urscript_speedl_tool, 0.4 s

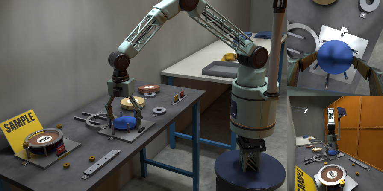R -147 728 1488, 0 100 0, 92 0 -39, 148. Base. Camera 1619, -2 36 93, 100 6 0

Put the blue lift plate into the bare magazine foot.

speedl(in_tool([-0.001, -0.001, 0.005, -0.01, 0.00, 0.00]), a=5)
rq_move(2)
set_base([0.000, 0.000, 0.000])
